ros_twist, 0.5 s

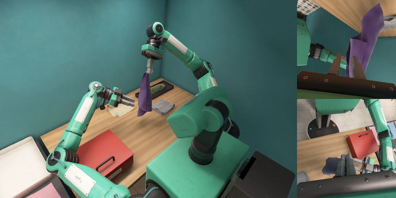R 486 -182 419, -38 50 -78, 19 87 46, 3. L 530 -97 237, -63 -68 -39, 73 -68 1, 27. Base. Camera -63 374 841, 56 -56 -61, -69 -72 3

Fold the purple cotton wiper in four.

right_twist: {linear: {x: 0.000, y: 0.001, z: 0.000}, angular: {x: 0.00, y: 0.00, z: 0.00}}
right_gripper: {position: 0.003}
left_twist: {linear: {x: -0.054, y: -0.037, z: 0.020}, angular: {x: 0.00, y: 0.00, z: 0.09}}
left_gripper: {position: 0.027}
cmd_vel: {linear: {x: 0.000, y: 0.000}, angular: {z: 0.000}}
